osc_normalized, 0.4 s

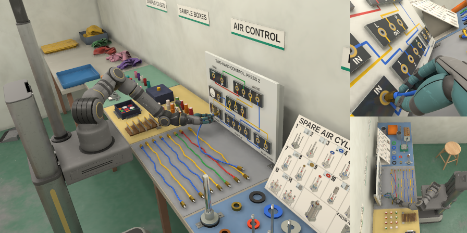R 608 -9 83, 99 -1 -11, -1 -100 0, 5, tips 13 30 104, 17 49 105, 4 48 105. Base. Camera -108 -1256 881, 35 81 -48, 88 -45 -12

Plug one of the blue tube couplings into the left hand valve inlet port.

[0.031, -0.004, 0.027, 0.000, 0.000, 0.000, 1.00, -0.001, 0.026, 0.002, 0.004, -0.036, -0.002, 0.000, -0.029, 0.001, 0.000, 0.000, 0.000]
